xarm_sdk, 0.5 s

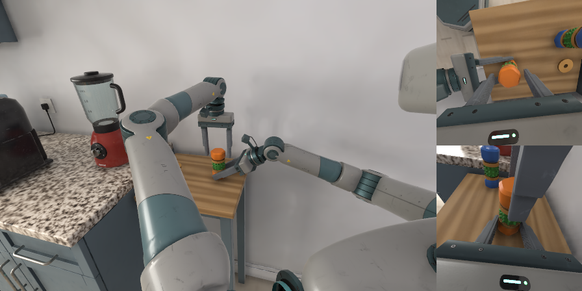R 738 136 878, 44 72 -54, 85 -52 0, 56. L 737 135 971, 0 0 -100, 44 90 0, 80. Base. Camera -34 251 1388, 89 -14 -44, -18 -98 -5
right.set_servo_cartesian([737.8, 135.8, 878.4, 180.0, -57.0, 58.6])
right.set_gripper_position(371)
left.set_servo_cartesian([737.1, 134.5, 970.9, -179.9, -0.2, 153.7])
left.set_gripper_position(534)
base.move(0.0, 0.0, 0.0)

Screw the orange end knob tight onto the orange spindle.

right.set_servo_cartesian([708.7, 89.0, 929.1, 180.0, -57.0, 58.5])
right.set_gripper_position(531)
left.set_servo_cartesian([737.2, 134.2, 1054.4, -180.0, -0.1, 168.4])
base.move(0.1, 0.0, 0.0)
